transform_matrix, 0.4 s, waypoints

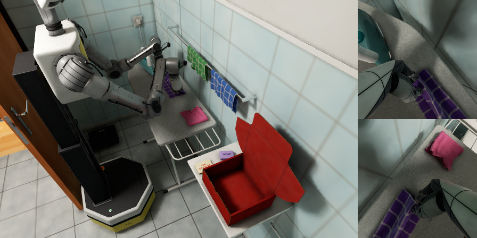R 601 90 83, 4 70 -71, 3 -71 -70, 0, tips 18 48 133, 25 60 136, 6 57 134, -11 53 132. L 602 286 83, 3 -70 -71, -4 -71 70, 0, tips 18 -47 133, 24 -58 135, 7 -57 134, -11 -54 131. Base. Camera 183 -1079 999, 24 67 -70, 92 -39 -6
right matrix: 0.999 0.026 0.037 0.601 -0.008 -0.710 0.704 0.090 0.045 -0.703 -0.709 0.083; gripper: 0.000; thumb: 0.018 0.048 0.133; index: 0.025 0.060 0.136; middle: 0.006 0.057 0.134; ring: -0.011 0.053 0.132
left matrix: 0.999 -0.037 0.030 0.602 -0.005 -0.709 -0.705 0.286 0.047 0.704 -0.709 0.083; gripper: 0.000; thumb: 0.018 -0.047 0.133; index: 0.024 -0.058 0.135; middle: 0.007 -0.057 0.134; ring: -0.011 -0.054 0.131
base: 0.000 0.000 0.000

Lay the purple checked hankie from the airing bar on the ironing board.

right matrix: 0.999 0.021 0.038 0.599 -0.012 -0.710 0.704 0.090 0.042 -0.704 -0.709 0.078; thumb: 0.019 0.064 0.126; index: 0.023 0.047 0.130; middle: 0.006 0.053 0.132; ring: -0.011 0.054 0.132
left matrix: 0.999 -0.033 0.026 0.600 -0.005 -0.711 -0.703 0.285 0.041 0.702 -0.711 0.078; thumb: 0.019 -0.063 0.126; index: 0.022 -0.046 0.130; middle: 0.006 -0.054 0.133
